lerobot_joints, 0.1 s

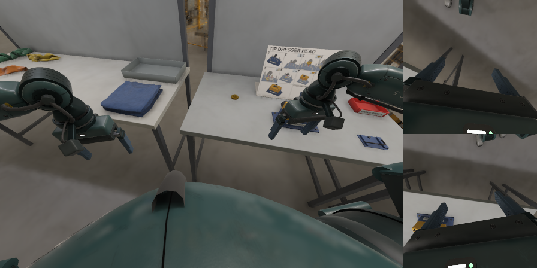R joints 79 84 -75 126 -89 94 -138, 339 -348 1060, 1 0 -100, 0 100 0, 110. L joints 96 59 -95 125 -87 89 -115, 367 223 1055, -1 0 -100, -1 100 0, 110. Torso joints 475. Base. Head -10 50. Camera 105 -12 1399, 63 -11 -77, -17 -99 0
{"right_j1.pos": 79.5, "right_j2.pos": 83.9, "right_j3.pos": -75.3, "right_j4.pos": 126.1, "right_j5.pos": -88.6, "right_j6.pos": 93.6, "right_j7.pos": -137.8, "right_grip.pos": 100, "left_j1.pos": 96.4, "left_j2.pos": 59.5, "left_j3.pos": -94.7, "left_j4.pos": 124.6, "left_j5.pos": -86.5, "left_j6.pos": 88.9, "left_j7.pos": -114.6, "left_grip.pos": 100, "t1.pos": 475.2, "forward.pos": 0.0, "left.pos": 0.0, "turn_left.pos": 0.0, "pan.pos": -9.9, "tilt.pos": 50.0}

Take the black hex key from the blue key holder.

{"right_j1.pos": 79.5, "right_j2.pos": 83.9, "right_j3.pos": -75.3, "right_j4.pos": 126.1, "right_j5.pos": -88.6, "right_j6.pos": 93.6, "right_j7.pos": -137.9, "right_grip.pos": 100, "left_j1.pos": 96.4, "left_j2.pos": 59.4, "left_j3.pos": -94.7, "left_j4.pos": 124.6, "left_j5.pos": -86.5, "left_j6.pos": 89.0, "left_j7.pos": -114.6, "left_grip.pos": 100, "t1.pos": 475.3, "forward.pos": 10.0, "left.pos": -17.8, "turn_left.pos": -0.9, "pan.pos": -10.0, "tilt.pos": 50.0}
